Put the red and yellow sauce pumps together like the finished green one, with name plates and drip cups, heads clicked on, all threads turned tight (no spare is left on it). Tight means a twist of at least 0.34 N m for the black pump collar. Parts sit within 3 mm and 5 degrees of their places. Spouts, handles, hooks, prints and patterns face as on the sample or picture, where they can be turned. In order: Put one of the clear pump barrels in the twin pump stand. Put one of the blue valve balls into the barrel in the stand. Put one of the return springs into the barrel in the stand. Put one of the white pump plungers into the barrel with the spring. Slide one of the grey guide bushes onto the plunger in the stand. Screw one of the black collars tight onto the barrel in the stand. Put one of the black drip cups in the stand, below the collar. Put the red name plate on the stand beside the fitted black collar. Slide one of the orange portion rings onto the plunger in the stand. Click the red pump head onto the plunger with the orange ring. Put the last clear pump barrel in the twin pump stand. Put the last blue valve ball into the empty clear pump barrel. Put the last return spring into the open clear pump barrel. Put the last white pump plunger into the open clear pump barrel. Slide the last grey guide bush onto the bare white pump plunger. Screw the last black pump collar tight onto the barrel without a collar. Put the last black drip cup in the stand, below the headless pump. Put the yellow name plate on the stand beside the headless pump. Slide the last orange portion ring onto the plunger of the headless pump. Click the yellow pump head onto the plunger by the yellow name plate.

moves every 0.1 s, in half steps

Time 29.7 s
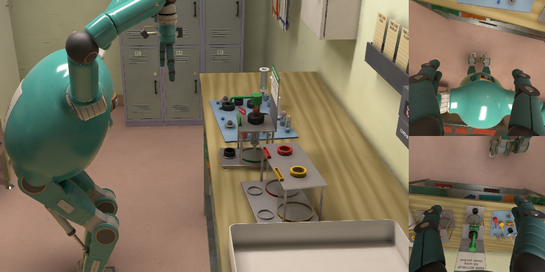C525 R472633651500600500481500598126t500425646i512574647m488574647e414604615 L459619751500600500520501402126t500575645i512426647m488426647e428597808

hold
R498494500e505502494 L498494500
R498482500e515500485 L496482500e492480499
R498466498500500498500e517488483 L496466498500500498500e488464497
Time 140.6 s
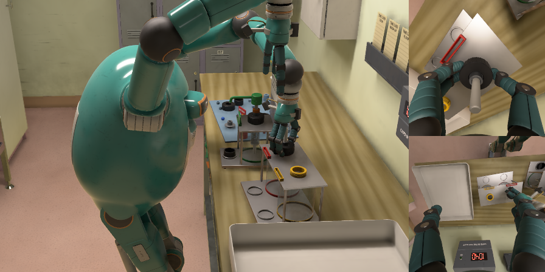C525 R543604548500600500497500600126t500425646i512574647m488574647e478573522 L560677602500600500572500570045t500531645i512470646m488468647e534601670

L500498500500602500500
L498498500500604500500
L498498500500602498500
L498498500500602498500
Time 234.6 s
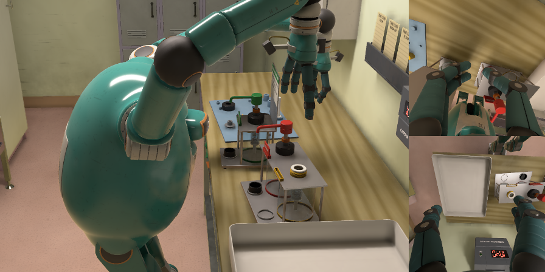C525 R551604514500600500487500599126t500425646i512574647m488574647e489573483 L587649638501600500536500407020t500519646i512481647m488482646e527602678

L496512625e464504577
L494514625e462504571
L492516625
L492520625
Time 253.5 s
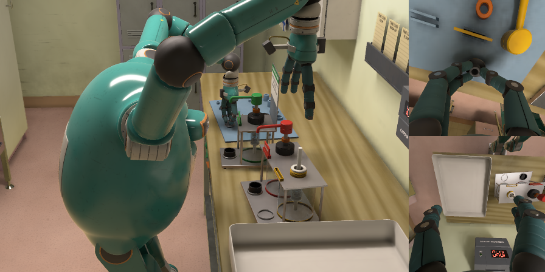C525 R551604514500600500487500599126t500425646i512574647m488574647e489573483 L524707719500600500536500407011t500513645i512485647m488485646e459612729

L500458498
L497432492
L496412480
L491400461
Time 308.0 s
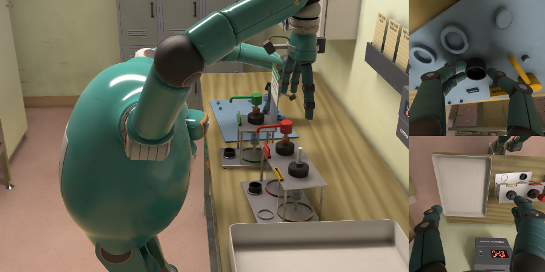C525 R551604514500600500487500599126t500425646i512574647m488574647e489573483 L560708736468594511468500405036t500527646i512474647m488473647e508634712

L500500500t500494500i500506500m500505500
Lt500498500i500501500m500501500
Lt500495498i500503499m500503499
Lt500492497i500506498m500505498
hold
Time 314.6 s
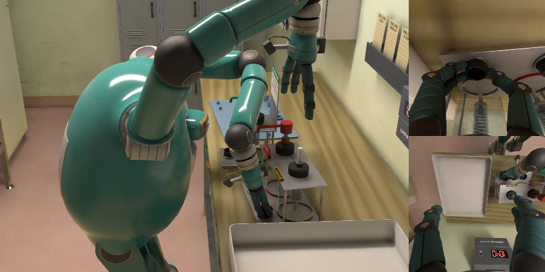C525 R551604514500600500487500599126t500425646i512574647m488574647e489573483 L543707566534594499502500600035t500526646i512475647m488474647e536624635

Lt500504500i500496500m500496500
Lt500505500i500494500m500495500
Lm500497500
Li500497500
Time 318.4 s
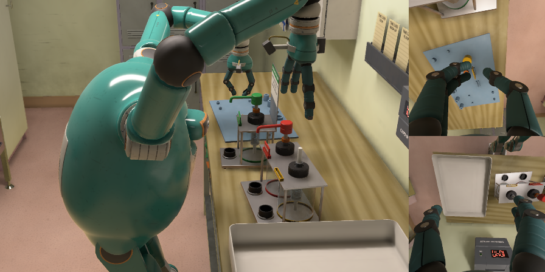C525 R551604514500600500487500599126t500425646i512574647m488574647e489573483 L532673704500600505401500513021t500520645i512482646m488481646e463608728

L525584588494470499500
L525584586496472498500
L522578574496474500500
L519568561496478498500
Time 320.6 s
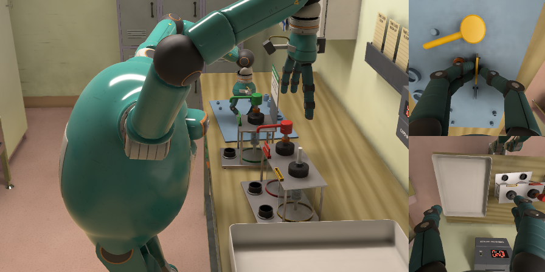C525 R551604514500600500487500599126t500425646i512574647m488574647e489572483 L537706727500600500401500486009t500514645i512488646m488487646e469617729

Lt500496500i500504500m500504500
Lt500496500i500504500m500504500
Li500504500m500504500
Lt500496500i500504500m500505500
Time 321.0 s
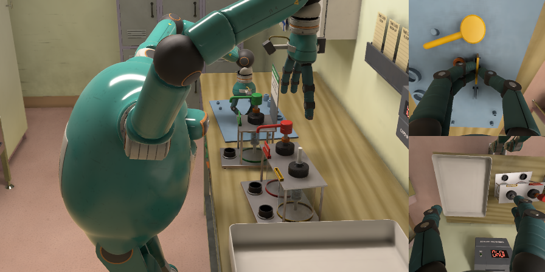C525 R551604514500600500487500599126t500425646i512574647m488574647e489572483 L537706727500600500401500486002t500510645i512491647m488491647e469617729

Lt500501500i500502500m500505500
L500498500t500498499m500501499
L500482500t500495497i500504498m500503498
L498458498t500492497
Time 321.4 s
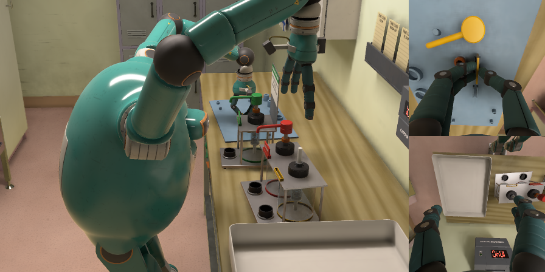C525 R551604515500600500487500599126t500425646i512574647m488574647e489572483 L537703727500600500401500486001t500510645i512492647m488492646e469617729

L495428490i500504498m500504498
L492406481t500494498
L487394463i500505498
L480392448
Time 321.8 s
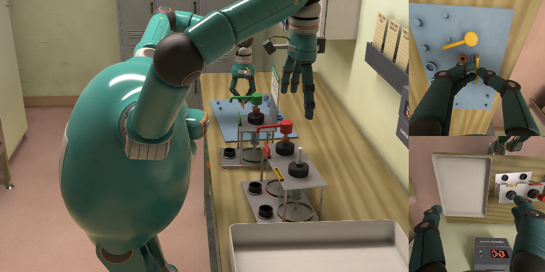C525 R551604514500600500487500599126t500425646i512574647m488574647e489572483 L535683721500600501401500486000t500509645i512492646m488492646e463611728

L476396434
L474402424
L473410414
L474416408
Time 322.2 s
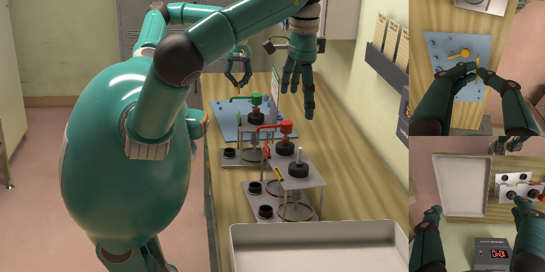C525 R551604514500600500487500599126t500425646i512574647m488574647e489572483 L530662703500600501401500486000t500509645i512492646m488492646e459606727

L476422402
L479430397
L483438391e551486490
L486448385e563476483
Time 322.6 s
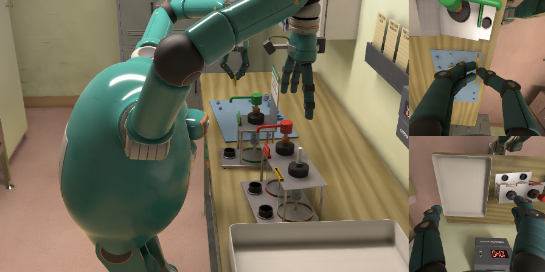C525 R551605515500600500487500599126t500425646i512574647m488574647e489572483 L526647681500600501401501486000t500509645i512492646m488492646e466604726

L488456381e580476475
L492462378e594476466
L498472376e601472454
L502476373498498502500
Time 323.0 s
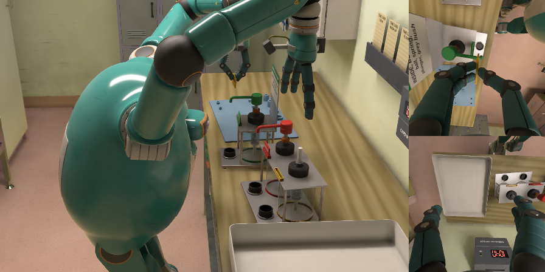C525 R551604515500600500487500599126t500425646i512574647m488574647e489573483 L524639654500600501401500486000t500509645i512492646m488492646e486598718

L506480373
L510482373
L514486372e585466407
L518490374e574468400
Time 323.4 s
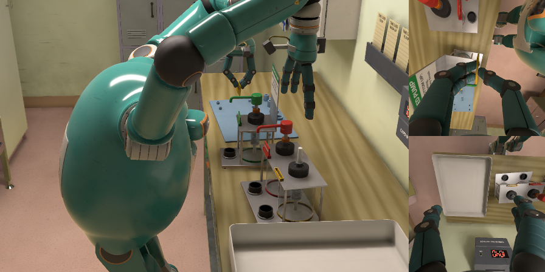C525 R551604514500600500487500599126t500425646i512574647m488574647e489573483 L527635626500600501401500485000t500509645i512492646m488492646e508591700

L522498376e567478394
L526506377498500500500e561488391
L532516377e553494387
L536528381e545504390
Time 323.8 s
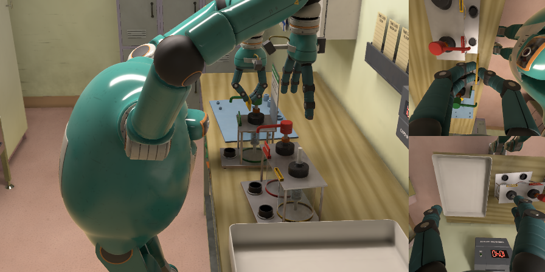C525 R551605515500600500487500599126t500425646i512574647m488574647e489572483 L533638599499600501401499485000t500509645i512492646m488492646e521587675

L541542386e539516394
L543550394
L546568402
L545576412
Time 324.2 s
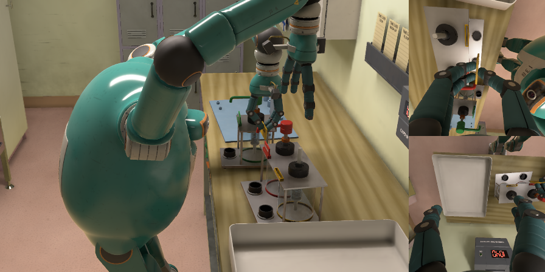C525 R551604514500600500487500599126t500425646i512574647m488574647e489573483 L543650577499600501401500485000t500509645i512492646m488492646e529593652

L538580431
L530576449
L520560470
L509542487
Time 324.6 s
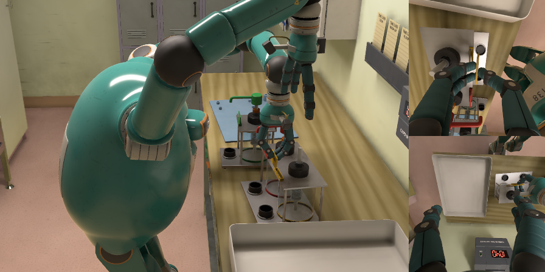C525 R551604514500600500487500599126t500425646i512574647m488574647e489573483 L548665567500600501401500485000t500509645i512492646m488492646e532602639

L504524498498498500500
L500512500
hold
hold
hold
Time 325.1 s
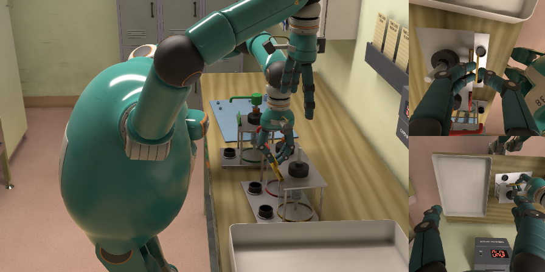C525 R551604514500600500487500599126t500425646i512574647m488574647e489573483 L548667567500600500401500484000t500509645i512492646m488492646e533604639

hold
hold
L510500497512500497500
L517502493522500494500
L515502489526500494500
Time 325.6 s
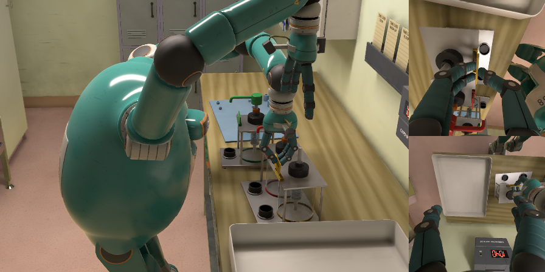C525 R551604515500600500487500599126t500425646i512574647m488574647e489573483 L551667566502599510401504484000t500509645i512492646m488492646e532603634

L511504493522500496500
L506506498514500497500
L502510500
L502510500
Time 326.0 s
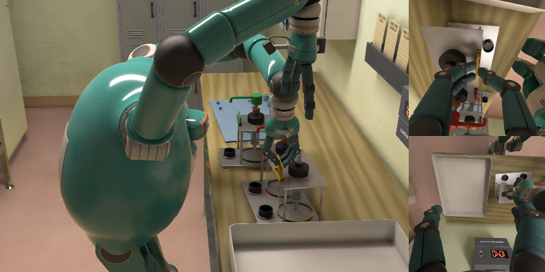C525 R551604515500600500487500599126t500425646i512574647m488574647e489573483 L552669566504598519401507485000t500509645i512492646m488492646e530604626

L500512500
L500510498
L500508496498500500500
L500506500490500499500
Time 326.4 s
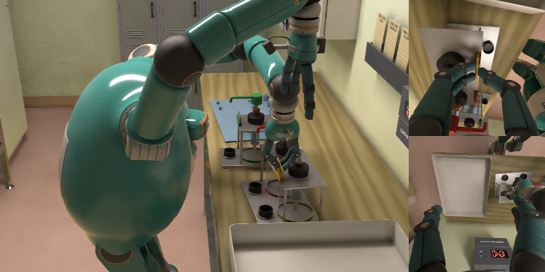C525 R551604514500600500487500599126t500425646i512574647m488574647e489573483 L552671565504598518401507485000t500509645i512492647m488492646e530605626

L499506506482500497500
L499508510478500498500e513496557
L499508508478500498500
L498504504486500499500
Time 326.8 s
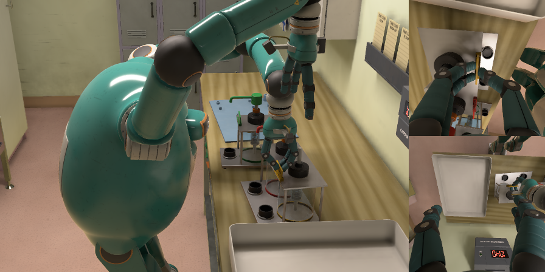C525 R551604515500600500487500599126t500425646i512574647m488574647e489573483 L552672567506600502402506484000t500509645i512492647m488492646e533605636

hold
hold
Lt500496498i500504498m500503499
Lt500499500i500501500m500501500
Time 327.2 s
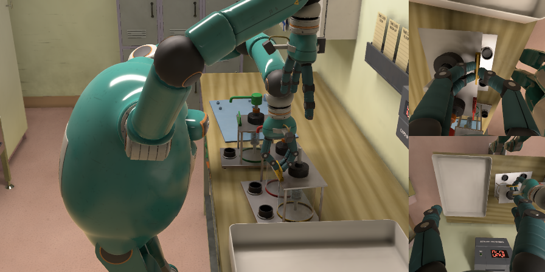C525 R551604514500600500487500599126t500425646i512574647m488574647e489573483 L551672567506600502402506484000t500509645i512492646m488492646e533605638

Lt500501500i500499500m500499500
Lt500502500i500498500m500498500
Lt500503500i500496500m500497500
Lt500504500i500495500m500495500
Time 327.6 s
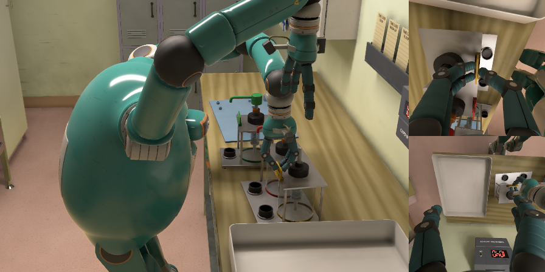C525 R551604514500600500487500599126t500425646i512574647m488574647e489573483 L551672566506600502402506484005t500512645i512489647m488490646e533605638

Lm500496500
Lt500503500i500497500m500497500
hold
Lm500499500
Lt500501500
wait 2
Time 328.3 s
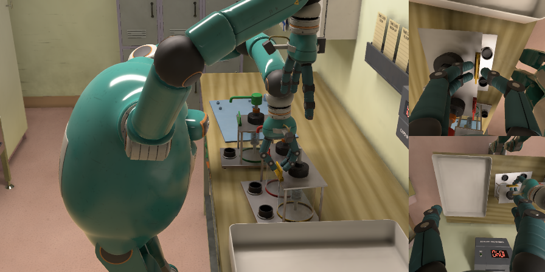C525 R551604514500600500487500599126t500425646i512574647m488574647e489573483 L551672566506600502402506484013t500516645i512486647m488486646e533605638

L498480500
L496456500
L494436504500498500500
L499426512500496500500t500504500i500495500m500495500
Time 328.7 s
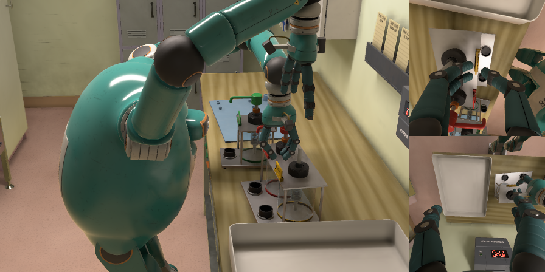C525 R551604514500600500487500599126t500425646i512574647m488574647e489573483 L551662567506600502402506483013t500516645i512486647m488486646e532601639

L523424538500492500500t500509500i500491500m500490500
L548432568500490500500i500491500m500491500
L564448589500488502500
L571462601500486502500
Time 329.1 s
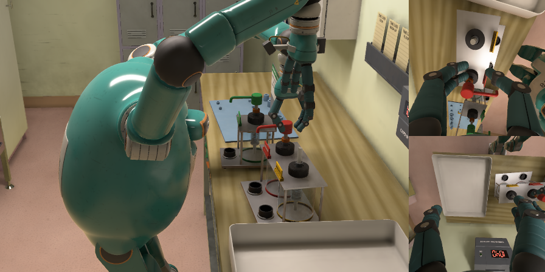C525 R551604515500600500487500599126t500425646i512574647m488574647e489573483 L561649583505600502403505475030t500524645i512477647m488477646e530595648

L571474607500486500500
L567482611500488500500e492498569
L562490615500488500500
L554496620500486500500
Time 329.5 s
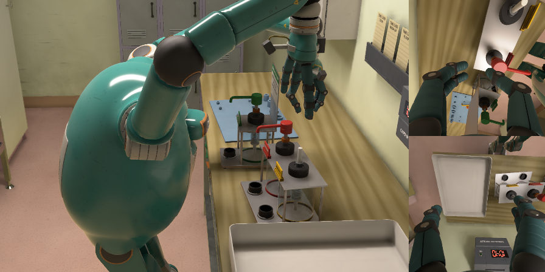C525 R551604514500600500487500599126t500425646i512574647m488574647e489573483 L575645607504600502406505465031t500525645i512476647m488476646e529595664

L546506623500486500500
L538512623500486500500
L530516626500486502500
L523520627500486502500
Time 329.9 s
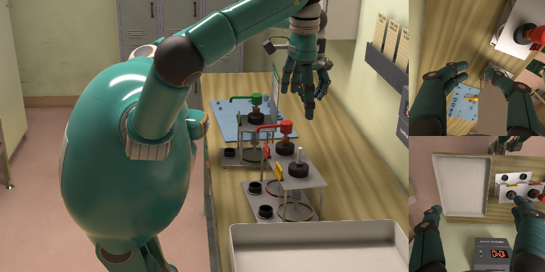C525 R551604514500600500487500599126t500425646i512574647m488574647e489573483 L583648635503600501411503455031t500525645i512476647m488476646e525599680

L513522627500486500500e468512573
L507524628500488500500e462510571
L499526629500488500500
L490528627500486500500
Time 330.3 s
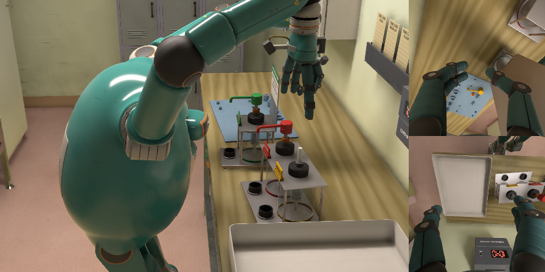C525 R551604514500600500487500599126t500425646i512574647m488574647e489573483 L583653663503600501415503447031t500525645i512476647m488476646e518602695

L480534624500486500500
L472540621500486502500
L463546615500486502500
L457554610500486500500e437516557
